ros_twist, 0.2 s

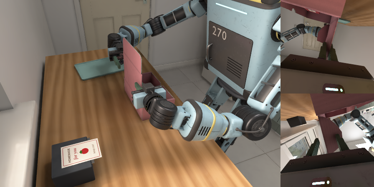R 511 -139 1008, -1 99 -14, -100 0 0, 54. L 511 44 1011, 0 -99 -13, 100 1 -1, 8. Base. Camera 727 626 1434, -28 -75 -60, -94 35 1

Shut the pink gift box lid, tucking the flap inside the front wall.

right_twist: {linear: {x: 0.096, y: -0.132, z: 0.115}, angular: {x: 0.00, y: 0.00, z: 0.02}}
right_gripper: {position: 0.063}
left_twist: {linear: {x: 0.000, y: 0.000, z: 0.000}, angular: {x: 0.00, y: 0.00, z: 0.00}}
left_gripper: {position: 0.000}
cmd_vel: {linear: {x: 0.000, y: 0.000}, angular: {z: 0.00}}
